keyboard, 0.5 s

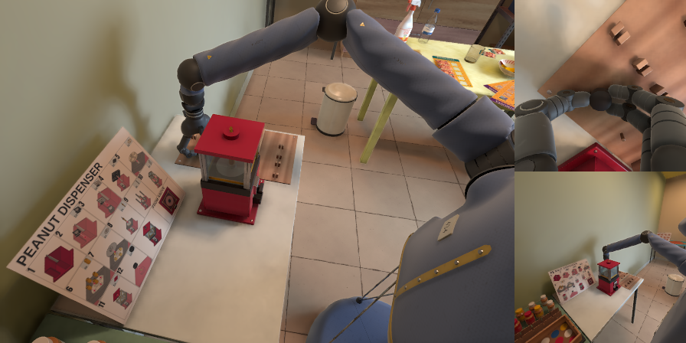R -182 784 805, 0 100 0, 83 0 56, 23, tips 0 -25 158, 15 21 160, -15 19 160. Base. Camera 788, 4 74 67, 100 -5 0

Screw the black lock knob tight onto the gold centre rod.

> r13 x15 thumb 0 1 0 index 0 -1 -1 middle 0 -1 0
